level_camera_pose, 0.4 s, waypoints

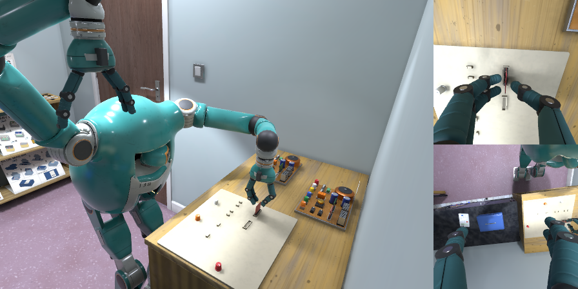R -241 176 542, 0 100 0, 61 0 79, 126, tips 0 -75 146, 12 74 147, -12 74 147. L 183 560 799, 0 100 -1, 84 0 -55, 15, tips 0 17 145, 12 -15 147, -12 -15 147. Base. Camera 624, 2 40 92, 100 -5 0
R440544385500600500561500579126t500500500i500500500m500500500 L546640450500600499584500445015t500500500i500500500m500500500 B500500500

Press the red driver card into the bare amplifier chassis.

L546643450501600499584499445014t500498500i500502500m500502500
